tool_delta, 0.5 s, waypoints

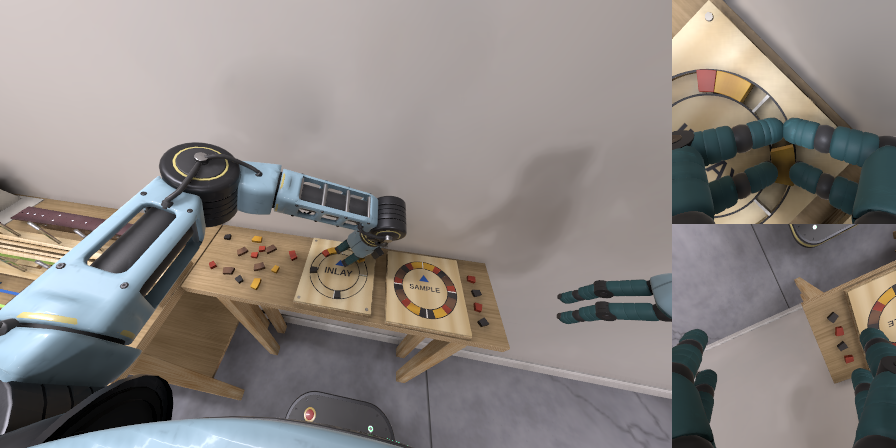R 407 338 95, -1 100 0, -82 -1 57, 112, tips 19 -66 131, 19 66 131, -19 66 131, -19 -66 131. L 50 512 355, -21 93 31, 84 0 55, 0, tips 19 6 109, 19 -7 108, -19 -12 109, -19 12 109. Base. Camera 546, 0 75 66, 100 0 0

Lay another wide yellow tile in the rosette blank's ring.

R500500500500500500500t500500500i500500500m500500500r500500500 L501500501500500501500t500500500i500501499m500503499r500497499 B500500500
